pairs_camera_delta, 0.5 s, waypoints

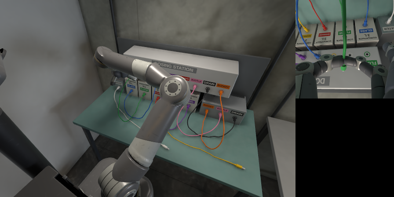R -112 -137 978, 35 22 91, -83 -38 41, 0, tips 0 -13 158, 30 94 176, 0 7 160, -30 95 177. Base. Camera 1648, -2 -76 -65

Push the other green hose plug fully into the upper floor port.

position x=-45 y=-13 z=+101 rotation rx=-10.2 ry=-14.7 rz=-5.3 grip=+1 thumb thumb_x=+0 thumb_y=+20 thumb_z=-14 index index_x=+0 index_y=+0 index_z=+0 middle middle_x=+0 middle_y=-31 middle_z=-25 ring ring_x=+0 ring_y=-1 ring_z=+0 | base forward=+0 left=+0 turn_left=+0.0
